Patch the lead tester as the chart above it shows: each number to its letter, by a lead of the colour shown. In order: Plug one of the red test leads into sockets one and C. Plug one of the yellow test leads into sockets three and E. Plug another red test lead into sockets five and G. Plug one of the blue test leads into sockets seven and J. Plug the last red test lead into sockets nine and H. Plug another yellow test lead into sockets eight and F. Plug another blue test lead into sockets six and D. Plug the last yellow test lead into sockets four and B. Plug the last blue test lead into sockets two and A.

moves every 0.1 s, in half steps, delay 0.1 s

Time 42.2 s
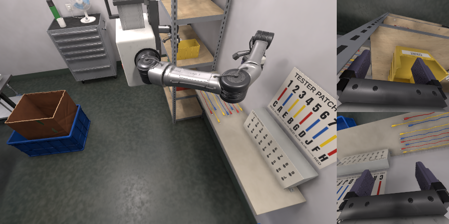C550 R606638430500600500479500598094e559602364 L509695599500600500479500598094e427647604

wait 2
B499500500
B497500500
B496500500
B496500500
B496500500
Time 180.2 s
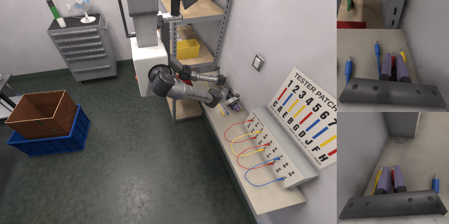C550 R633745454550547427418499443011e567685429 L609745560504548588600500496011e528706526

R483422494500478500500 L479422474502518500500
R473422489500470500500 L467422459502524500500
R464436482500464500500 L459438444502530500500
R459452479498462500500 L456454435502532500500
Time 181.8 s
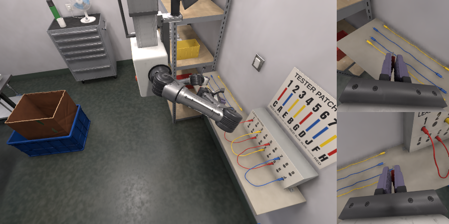C550 R592709441588547499499500400011e570660367 L573710507564547561569500428011e487728522

hold
hold
B500500499
B503500494
B509500483
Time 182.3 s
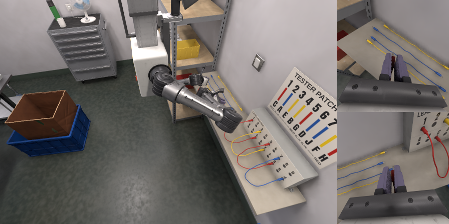C550 R592709441588547499499500400011e570660367 L573709507564547561569500428011e487728522

B516500471
L506498497 B522501460
B528502450
B533503441
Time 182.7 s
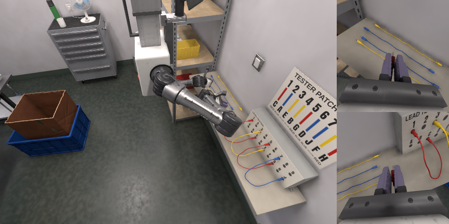C550 R596709432588547492491500400011e567660360 L582709499569547556563500422011e497728521

B537505434
B540507428
B542510425
B542513423
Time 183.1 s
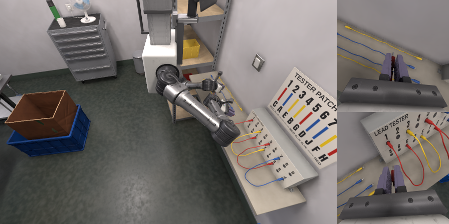C550 R602709413585547475472500404011e561660347 L602709481578547541547500412011e523728518

B541515424
B539517427
B535518431
B531517437
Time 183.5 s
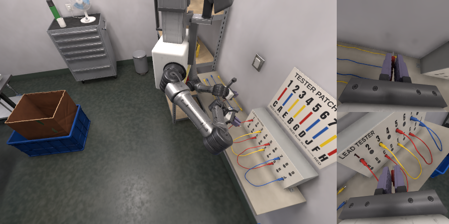C550 R605709392576547456450500413011e549660338 L621709458586547522525500403011e553728513

B526516444
B520515454
B515512464
B510508476
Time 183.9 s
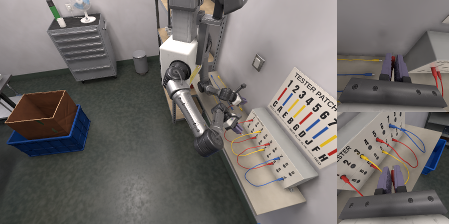C550 R604709379568547444436500423011e539660336 L630709442588547507508500400011e572728508

B505504488
hold
hold
hold
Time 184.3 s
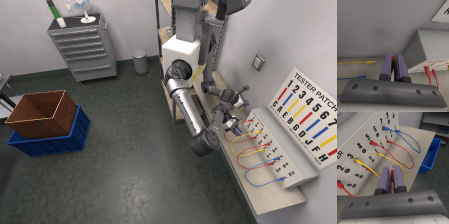C550 R602709376565547441433500426011e536660336 L632709438588547503503500400011e577728506

hold
R502500498 L500498498
R510498483500496500500 L487496491
R522498463500492500500 L474492481e467500474
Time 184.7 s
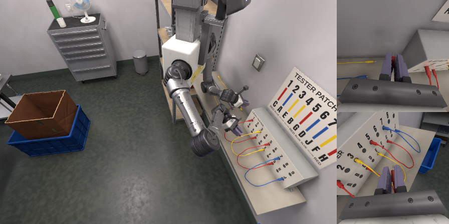C550 R602709376565547441433500426011e536660336 L632709438588547503503500400011e577728506

R537496439500484500500 L459484460e446496454
R552494424500474500500 L449478443500502500500e455490443
R559492421500468500500 L457480426500508500500e500484446
R562494426502464500500 L474484416500516500500e551480454
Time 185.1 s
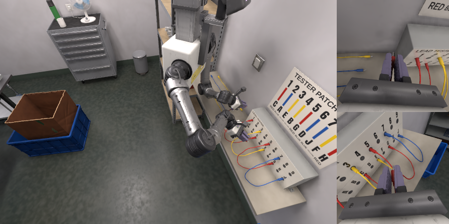C550 R610709365572547448442499419011e529653332 L623706430588547502503500400011e569727497

R563494432502460500500 L490488413500522500500e578474457
R561492437500458500500 L500492409500526500500e574472457
R555492439500456498500 L505494407500528500500e555472457
R549494440500456498500 L509496406500528502500e544470459
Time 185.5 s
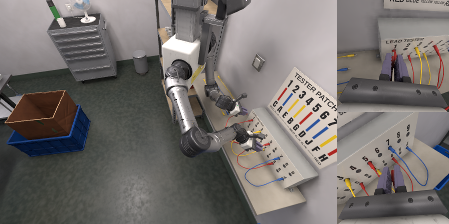C550 R624707349583547471467500406011e522646329 L620703411588546490488500401011e582721487

R543494441500458500500 L512498408500530502500e546466461
R541492439500458500500 L512498408498532500500e540468463
R537494435500462500500 L512498408498532500500e528470463
R532496432500466500500 L507500407500532502500
